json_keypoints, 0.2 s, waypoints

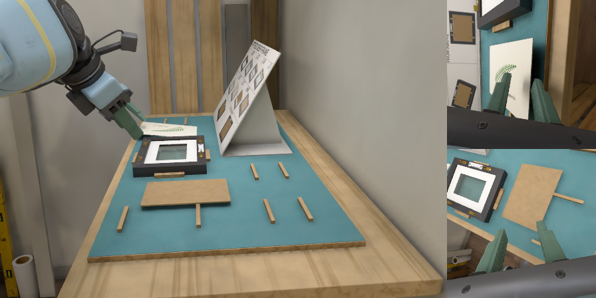R 458 -43 188, 37 45 -82, 56 -81 -19, 42. L 399 462 52, 73 -30 -61, -58 19 -79, 30. Base. Camera 581 -717 384, 6 94 -34, 100 -7 -2
{"right": {"points": [414.0, -96.9, 286.5, 440.5, -18.4, 194.3, 475.2, -68.5, 182.6]}, "left": {"points": [311.5, 498.0, 125.1, 384.7, 466.3, 32.1, 413.8, 456.9, 71.5]}, "base": [0.0, 0.0, 0.000]}

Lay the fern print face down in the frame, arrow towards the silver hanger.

{"right": {"points": [413.8, -96.9, 286.5, 440.4, -18.4, 194.4, 475.1, -68.5, 182.6]}, "left": {"points": [316.9, 501.0, 147.4, 389.9, 465.7, 55.6, 419.2, 458.4, 95.2]}, "base": [-0.1, 0.0, 0.000]}
